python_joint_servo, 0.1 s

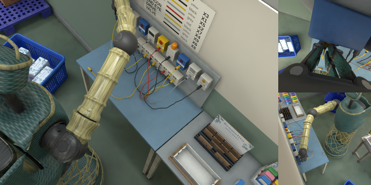R joints 112 -4 57 52 -53 -79 60, 919 161 1121, 4 -1 -100, -24 -97 0, 13. Torso joints 689. Base. Camera -40 -596 2272, 43 24 -87, 58 -81 6
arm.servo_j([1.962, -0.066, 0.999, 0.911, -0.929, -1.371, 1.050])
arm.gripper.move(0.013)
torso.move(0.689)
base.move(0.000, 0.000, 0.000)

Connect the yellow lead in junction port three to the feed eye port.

arm.servo_j([1.960, -0.070, 0.997, 0.900, -0.928, -1.379, 1.050])
arm.gripper.move(0.027)
